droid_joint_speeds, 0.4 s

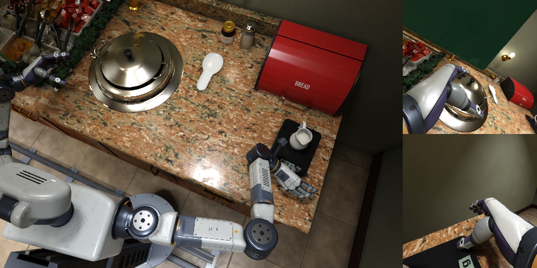R joints 80 88 -103 96 -156 109 -13, 357 -745 51, 18 -77 -61, -79 -48 37, 90, tips 16 -5 125, 21 100 126, 4 100 125, -12 100 122, -28 99 105. L joints 27 53 4 120 -99 58 -112, 535 240 263, 23 -92 -32, -97 -22 -8, 96, tips 15 12 123, 21 -106 124, 4 -106 125, -13 -107 122, -28 -104 102. Torso joints 652. Base. Camera 98 -419 1077, 33 11 -94, 22 -98 -4

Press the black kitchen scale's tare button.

[-0.09, 0.06, 0.21, 0.09, -0.03, 0.08, -0.09, 0.00, -0.003, -0.002, -0.002, 0.000, 0.000, 0.000, 0.000, 0.000, 0.000, 0.000, 0.000, 0.000, 0.000, 0.000, 0.000, -0.03, 0.00, 0.02, 0.00, 0.01, -0.01, -0.01, 0.00, 0.000, 0.000, 0.000, 0.000, 0.000, 0.000, 0.000, 0.000, 0.000, 0.000, 0.000, 0.000, 0.000, 0.000, 0.000, 0.003, 0.000, 0.000, 0.000]
